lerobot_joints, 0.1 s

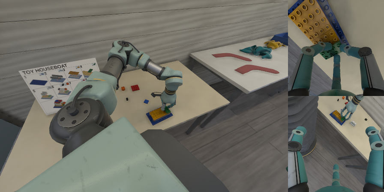R joints 46 58 -22 118 -90 99 -157, 384 -189 275, -4 83 -56, 100 3 -2, 142, tips 0 -82 147, 71 41 147, -71 41 147. L joints 91 49 -109 117 -125 88 118, 429 240 52, 1 2 -100, 26 96 2, 25, tips 0 19 145, 19 -8 146, -19 -8 146. Torso joints 290. Base. Camera 76 57 583, 44 49 -75, 75 -67 0
{"right_j1.pos": 45.9, "right_j2.pos": 58.4, "right_j3.pos": -21.7, "right_j4.pos": 118.2, "right_j5.pos": -89.5, "right_j6.pos": 99.1, "right_j7.pos": -157.4, "right_grip.pos": 100, "right_thumb_x.pos": 0.0, "right_thumb_y.pos": -81.8, "right_thumb_z.pos": 146.7, "right_index_x.pos": 70.7, "right_index_y.pos": 40.8, "right_index_z.pos": 146.7, "right_middle_x.pos": -70.7, "right_middle_y.pos": 40.8, "right_middle_z.pos": 146.7, "left_j1.pos": 91.4, "left_j2.pos": 49.1, "left_j3.pos": -109.2, "left_j4.pos": 117.2, "left_j5.pos": -124.6, "left_j6.pos": 88.0, "left_j7.pos": 118.4, "left_grip.pos": 17, "left_thumb_x.pos": 0.0, "left_thumb_y.pos": 18.8, "left_thumb_z.pos": 145.1, "left_index_x.pos": 19.5, "left_index_y.pos": -8.2, "left_index_z.pos": 145.6, "left_middle_x.pos": -19.4, "left_middle_y.pos": -8.2, "left_middle_z.pos": 146.0, "t1.pos": 290.5, "forward.pos": 0.0, "left.pos": 0.0, "turn_left.pos": 0.0}

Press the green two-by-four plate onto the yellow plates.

{"right_j1.pos": 46.1, "right_j2.pos": 58.3, "right_j3.pos": -21.8, "right_j4.pos": 118.0, "right_j5.pos": -89.6, "right_j6.pos": 99.2, "right_j7.pos": -157.4, "right_grip.pos": 100, "right_thumb_x.pos": 0.0, "right_thumb_y.pos": -81.8, "right_thumb_z.pos": 146.7, "right_index_x.pos": 70.7, "right_index_y.pos": 40.8, "right_index_z.pos": 146.8, "right_middle_x.pos": -70.7, "right_middle_y.pos": 40.8, "right_middle_z.pos": 146.8, "left_j1.pos": 90.7, "left_j2.pos": 48.9, "left_j3.pos": -109.4, "left_j4.pos": 116.8, "left_j5.pos": -124.9, "left_j6.pos": 87.5, "left_j7.pos": 118.5, "left_grip.pos": 7, "left_thumb_x.pos": 0.0, "left_thumb_y.pos": 15.9, "left_thumb_z.pos": 144.4, "left_index_x.pos": 11.0, "left_index_y.pos": -6.2, "left_index_z.pos": 143.0, "left_middle_x.pos": -10.5, "left_middle_y.pos": -5.8, "left_middle_z.pos": 142.9, "t1.pos": 290.2, "forward.pos": -0.2, "left.pos": 0.0, "turn_left.pos": 0.0}
